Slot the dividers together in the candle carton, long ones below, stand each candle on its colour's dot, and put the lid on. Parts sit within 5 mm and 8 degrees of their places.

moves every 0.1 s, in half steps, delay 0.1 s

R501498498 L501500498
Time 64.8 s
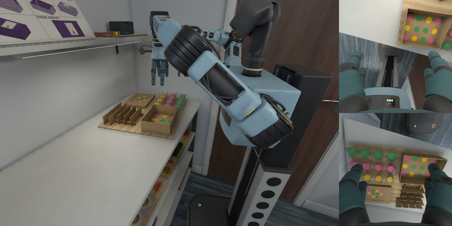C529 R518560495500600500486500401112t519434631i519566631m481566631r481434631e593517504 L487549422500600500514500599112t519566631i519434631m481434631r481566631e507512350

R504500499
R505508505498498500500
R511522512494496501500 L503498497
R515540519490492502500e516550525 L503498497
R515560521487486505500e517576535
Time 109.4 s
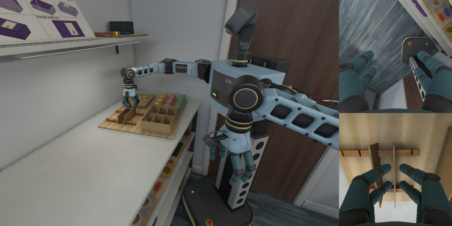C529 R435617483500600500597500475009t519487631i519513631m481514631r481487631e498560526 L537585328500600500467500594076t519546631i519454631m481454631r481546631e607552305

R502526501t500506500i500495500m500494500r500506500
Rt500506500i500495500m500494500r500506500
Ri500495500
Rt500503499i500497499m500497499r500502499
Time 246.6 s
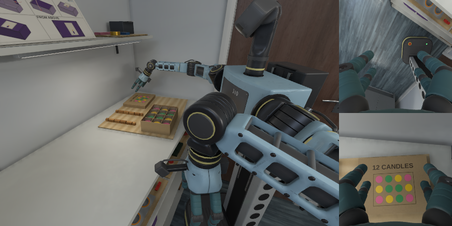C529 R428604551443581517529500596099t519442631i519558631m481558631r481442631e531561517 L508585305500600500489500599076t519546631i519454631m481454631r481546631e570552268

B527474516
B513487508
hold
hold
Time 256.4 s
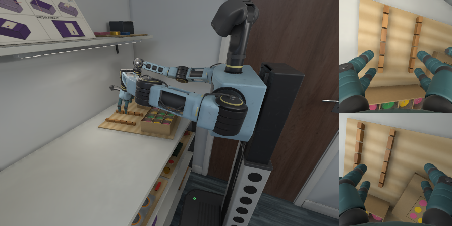C529 R439604516472594480505522597101t519441631i519559631m481559631r481441631e527567507 L434604473479592532518471594076t519546631i519454631m481454631r481546631e477549385

B502506421
B501506427
B500505434
R502496493500500500500 B501505443
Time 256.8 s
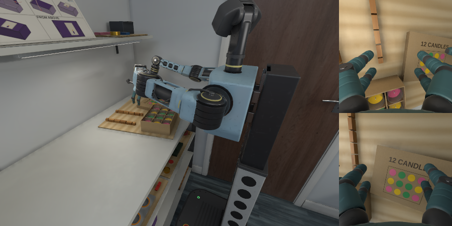C529 R465604539468594486525522594101t519441631i519559631m481559631r481441631e550567511 L452605498486592536538471588076t519546631i519454631m481454631r481546631e476549403

B501504452
B501503462
R499500496 B500502474
B500501486
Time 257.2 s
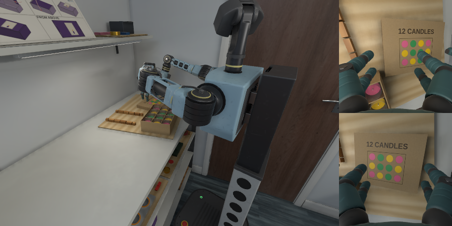C529 R481604549467594490536523591101t519441631i519559631m481559631r481441631e562567512 L463605510490592537548471583076t519546631i519454631m481454631r481546631e476549413

hold
hold
hold
hold
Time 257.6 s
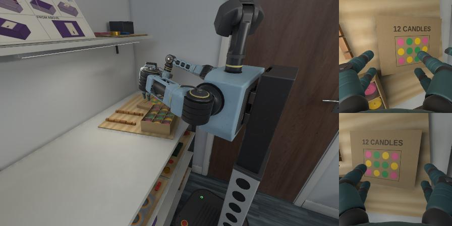C529 R483604550467594490536522590101t519441631i519559631m481559631r481441631e563567512 L464604511491592537548471583076t519546631i519454631m481454631r481546631e476549413

hold
hold
R503512497 L501512496
R503528497 L501528498
R504552499500502500500 L500552500500502500500
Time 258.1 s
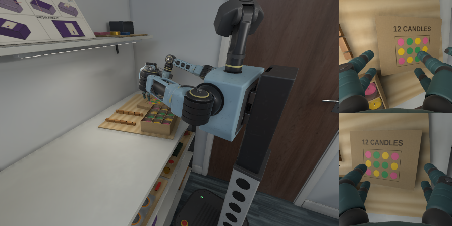C529 R483606550467594490536522590101t519441631i519559631m481559631r481441631e563568512 L464606511491592537548471583076t519546631i519454631m481454631r481546631e476550413

R504568501 L500568502
R505576503 L500576500
R504576501 L502574500
R504570499 L501568498
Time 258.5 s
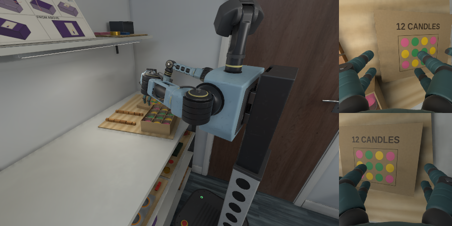C529 R483617551467594490537523590101t519441631i519559631m481559631r481441631e564572511 L464617512491592537549472582076t519546631i519454631m481454631r481546631e478556415

R503562495 L501562498
R500548492 L504548499
R497532486 L507534504
R494518483 L508518508
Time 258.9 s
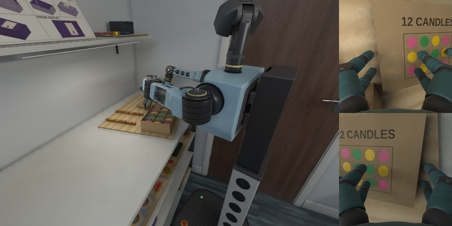C529 R483625550467594490537523590101t519441631i519559631m481559631r481441631e563575510 L464626512491592537549471582076t519546631i519454631m481454631r481546631e481561417

R493508481 L509508510
R496502484 L508502506
hold
hold
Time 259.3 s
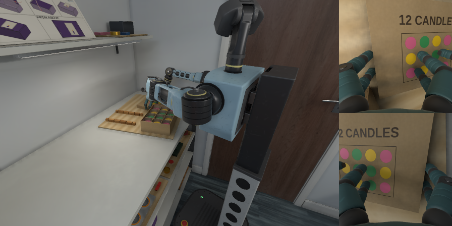C529 R482627548467594490537522590103t519441631i519560631m481560631r481441631e564576510 L465627514491592537549472583077t519546631i519453631m481452631r481546631e486563419

Lm500502500
Li500502500
Ri500498500m500498500
R501496496 L503496495m500503501
R501484496i500497501m500497501 L503486495i500503501
R501470496 L501470496m500504501
R500442494i500496501 L501444496
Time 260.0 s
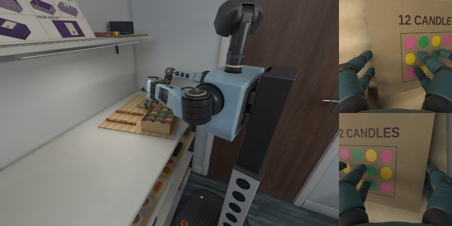C529 R482626548467594490537522590103t519441631i519561630m481561630r481441631e564576510 L465626514491593537549472583078t519546631i519452631m481452631r481546631e486562419

R500418494m500496501 L500418494i500504500m500504500
R500396494 L502396493m500504500
R501384489i500495501 L503384489i500504500
R506394466500498500500m500496501 L510394467i500504500m500505500
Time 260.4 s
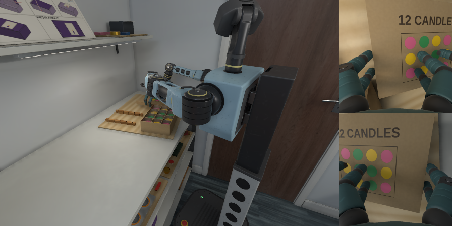C529 R482614548467594490537522590103t519441631i519560631m481560631r481441631e564571512 L465614514491592537549472583077t519546631i519453631m481453631r481546631e482555418

R511414436500496500500m500495501 L517414434502496500500i500504500
R515446402500492500500e539522509 L526444399502494500500
R519472378500490500500i500495502 L530470373502490500500
R520490365500488500500 L535488359500490498500i500505500
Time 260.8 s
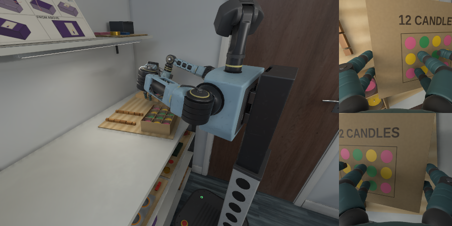C529 R484602539467594490535522591103t519441631i519560631m481560631r481441631e570572514 L468602505489592538547471583077t519546631i519453631m481453631r481546631e468544405

R523498360498488500500i500494502 L538498355500490498500m500505500
R523502360498488499500 L538500355498490499500
R523502360498488499500m500495501 L539502356498490499500
R523502358498488499500m500495502 L537500357498490499500e463470400
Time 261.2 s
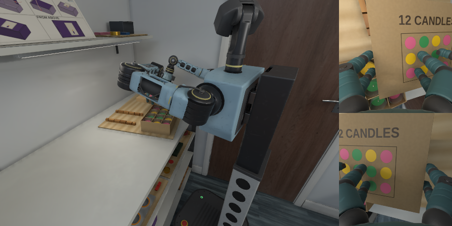C529 R487601519467594489530521593102t519441631i519560631m481560631r481441631e577577514 L473601484487592537543471586076t519546631i519454631m481454631r481546631e458538388

R523502358498488499500 L537502357500490498500
R523502358498488499500m500495502 L537502357500488498500
R521502361498488499500i500494501 L535502359500488498500
R519502370496488501500 L533500368498490499500
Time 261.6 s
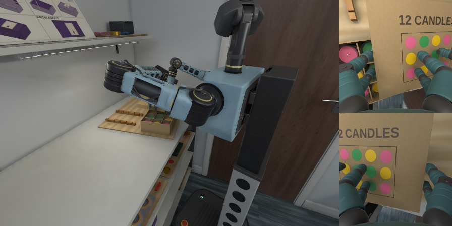C529 R491601498469594488525521595102t519441631i519559631m481559631r481441631e578580513 L479601462485592537537471588076t519546631i519454631m481454631r481546631e454535372

R518502382496490501500m500495501 L530500381498492499500
R516502405498492500500 L524500407498494499500
R512500431 L519500434498494499500i500504501
R508500457 L513500460
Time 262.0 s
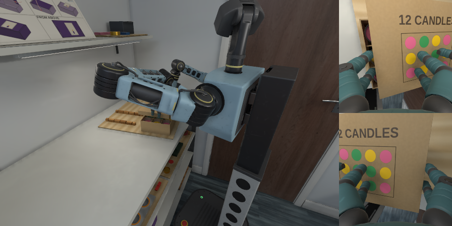C529 R494602481469594486520521596101t519441631i519558631m481559632r481441631e576582512 L483602444484592536533471590076t519546631i519454631m481454631r481546631e452535361

hold
R501500489498498500500m500496500
Ri500496501
hold
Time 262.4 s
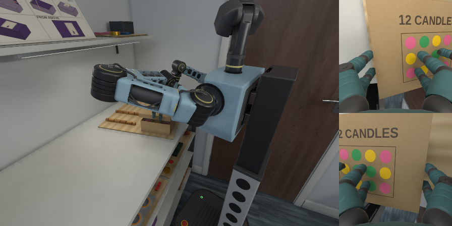C529 R494602478469594485519521596101t519441631i519558631m481558631r481441631e575583512 L484602441484592535532472590076t519546631i519454631m481454631r481546631e452535359

hold
R494504493502500493500 L494510500505500495500i500505500
R488510493505500488500 L489522497507500488500m500505501e495518470
R485518491507500486500 L486532495509500485500
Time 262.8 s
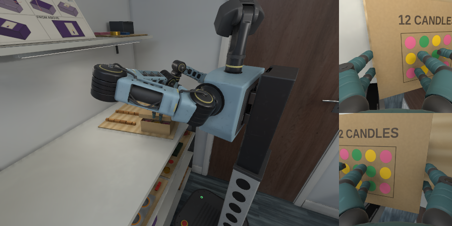C529 R494602478471594485519521596101t519441631i519559631m481559631r481441631e574582511 L484602441485592535532471590076t519546631i519454631m481454631r481546631e452536358

R487522491i500496501 L489532497
R495522495502498493500 L498528499
R504518499m500496502 L505522503503500497500
R509512504 L510512508
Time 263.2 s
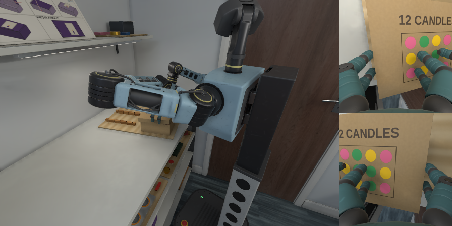C529 R492605477476596488520517596101t519441631i519559631m481559631r481441631e571582510 L482607440490592538530467589076t519546631i519454631m481454631r481546631e451539355

R514508505 L513506509
R513508503499500504500 L514504507499500504500m500504500
R513512501496500509500 L512504505498500509500
R510518500495500514500 L512506505497500513500
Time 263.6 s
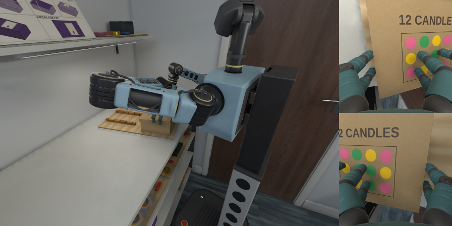C529 R494607478476596488520517596102t519441631i519559631m481559631r481441631e574583511 L484609441490592538530467589076t519546631i519454631m481454631r481546631e451539358

R508524500493500514500 L507510504495500514500
R504526499495500512500 L505514503497500511500
R501526498 L502518500i500505500
R499524496 L500520498
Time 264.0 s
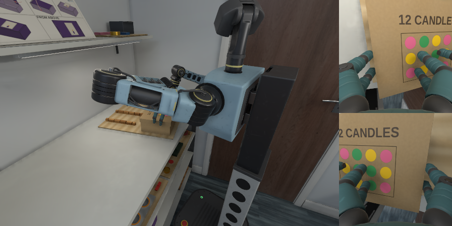C529 R495610478470594485519521596102t519441631i519559631m481559631r481441631e579585511 L485611441484592535532471590076t519546631i519454631m481454631r481546631e452538362

R497522495 L498520499
R499516494m500495501 L498516499
Li500504500
R501504496m500495500
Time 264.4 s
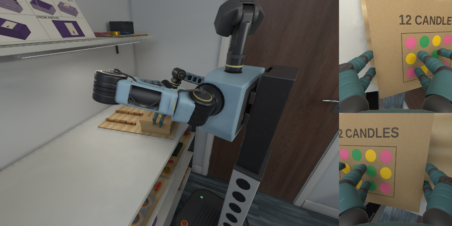C529 R494614478469594485519522596102t519441631i519559631m481559631r481441631e580586511 L484614441483592535532472590076t519546631i519454631m481454631r481546631e451540363

hold
hold
hold
R500498502t500493500i500503501m500503502r500493500 L499498496t500507500i500496501m500496501r500507500
R504492507i500504501m500505502 L498492492i500495501m500495501
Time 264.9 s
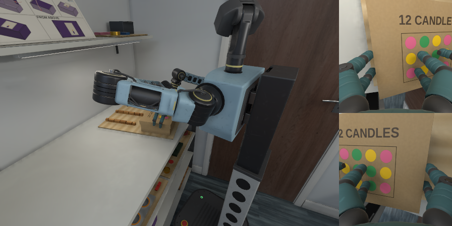C529 R494614478469594485519522596104t519440631i519560631m481560631r481440631e580586511 L484614441483592535532472590078t519547631i519454631m481454631r481547632e451540362

R504476507i500505501m500505502e498498500 L498476490i500494500m500494500
R504458507i500504500m500504500 L500458492m500495500
R502440501i500503499 L501440496i500497499m500497499
R502430500m500501499 L501430498
